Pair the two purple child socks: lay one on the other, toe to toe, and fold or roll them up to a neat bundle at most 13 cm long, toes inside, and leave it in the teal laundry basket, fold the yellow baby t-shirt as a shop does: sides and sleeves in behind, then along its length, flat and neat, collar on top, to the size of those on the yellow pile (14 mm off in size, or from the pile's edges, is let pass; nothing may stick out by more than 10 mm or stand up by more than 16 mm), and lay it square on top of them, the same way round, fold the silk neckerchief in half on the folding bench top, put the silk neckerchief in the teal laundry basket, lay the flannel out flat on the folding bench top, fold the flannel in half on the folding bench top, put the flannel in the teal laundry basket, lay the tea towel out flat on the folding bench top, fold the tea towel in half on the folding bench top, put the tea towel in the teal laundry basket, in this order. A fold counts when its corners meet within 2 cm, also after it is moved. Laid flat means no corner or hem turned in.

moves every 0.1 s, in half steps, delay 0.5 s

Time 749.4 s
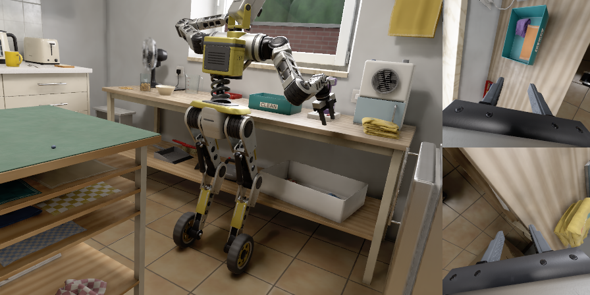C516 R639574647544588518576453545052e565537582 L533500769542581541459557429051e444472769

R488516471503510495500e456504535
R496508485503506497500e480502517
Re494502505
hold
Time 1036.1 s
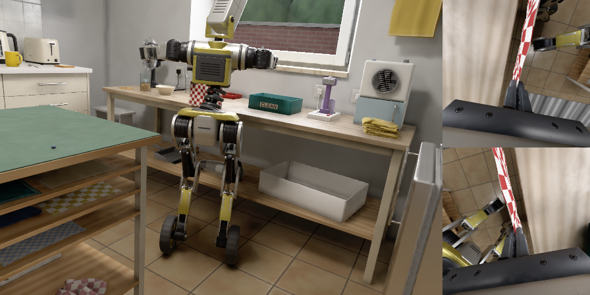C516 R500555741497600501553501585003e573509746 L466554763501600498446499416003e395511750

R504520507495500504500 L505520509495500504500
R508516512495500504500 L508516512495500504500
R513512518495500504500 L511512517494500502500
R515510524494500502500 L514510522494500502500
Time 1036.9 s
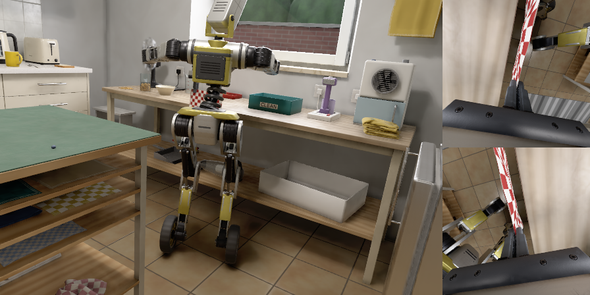C516 R501566744493600495553508584003e578516743 L467565765497600493446492416003e400516752

R518512527494500502500 L519512529495500504500
R518512527494500505500 L518514527495500504500
R519514529494500505500 L519514529495500504500
R519514531494500502500 L517514530494500505500
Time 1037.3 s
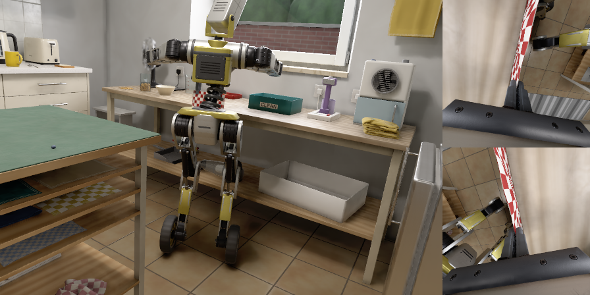C516 R506568751490599490553514584003e582518741 L471568772494599487446486417003e407517756

R519516531493500501500 L517514530495500507500
R520516530494500502500 L520514530497500505500
R519514529494500502500 L520514530495500504500
R516514528494500502500 L517514530495500504500
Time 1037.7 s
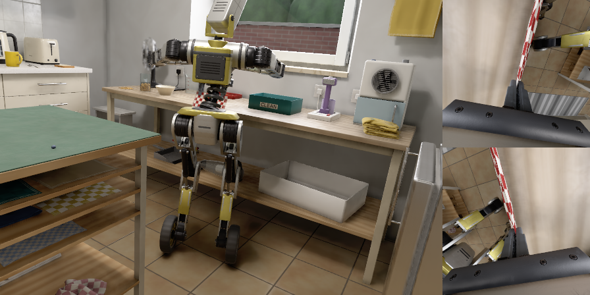C516 R509570756487598486552519583003e584520739 L475570778491598484447482417003e414518760

R516514528494498502500 L516514528497500503500
R518512527496498501500 L518512527497500503500
R518510527496500501500 L518512527497500503500
R516512525496500501500 L516512525497500503500
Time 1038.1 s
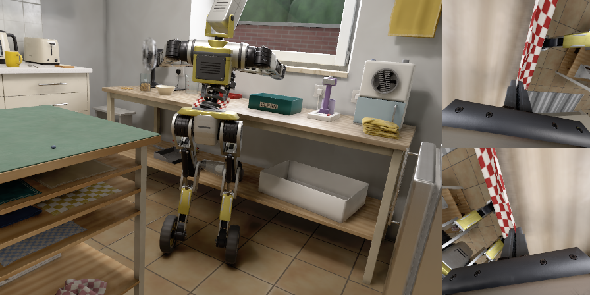C516 R514574763485597480552524582003e585521739 L480574785487597479448475418003e423519763

R515512524496500501500 L516510525497500503500
R515510524496500501500 L515510524497500503500
R514510522496500501500 L514510522497500503500
R512510521 L512510521497500503500
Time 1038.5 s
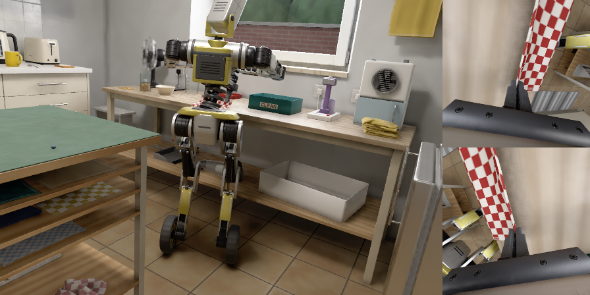C516 R517577769484596476551529581003e584522739 L483577791485596476448471419003e432519764

R511508519497500503500 L512508521497500503500
R511508519497500503500 L514508520
R510508521497500503500 L514508517498500501500
R507508518 L512506514497500503500
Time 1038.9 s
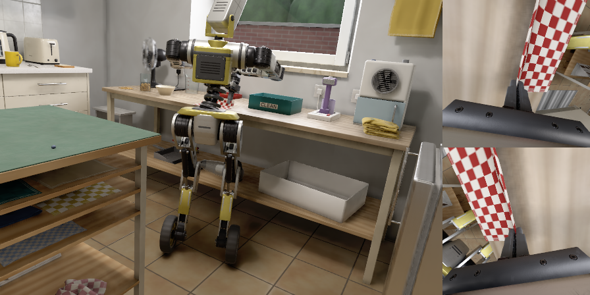C516 R521579774483595473551532580003e582523740 L486579795483595474449469420003e441520765

R506506513498500501500 L509504511
R505504509 L506504508498500501500
R502500506
hold
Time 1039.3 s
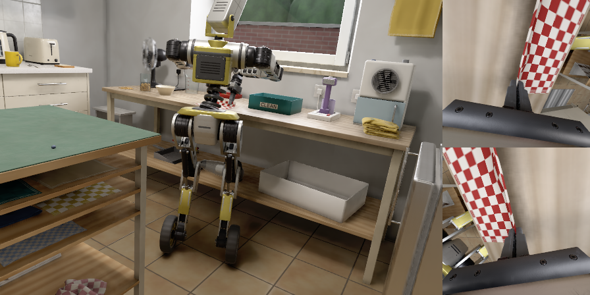C516 R523581778482594471550534579003e580524740 L489581800482594472449466421003e450519765

hold
R500500500 L500500500
R500500500499500498508 L500500500500500500510
L500500500500500500509
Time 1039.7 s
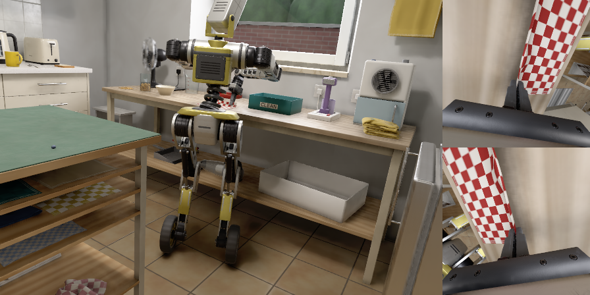C516 R524582781481593470550536579003e579524741 L491581802481593470450464421003e456519764

hold
hold
R500500500500500500511 L501500502500500500510
R501500502
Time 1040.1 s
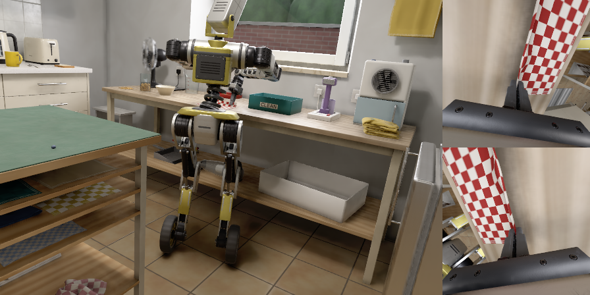C516 R524582781481593470550536579011e579524741 L491581802481593470450464421008e456519764

hold
hold
R500500500501500502503 L501500502500500500503
R502500506 L504500505
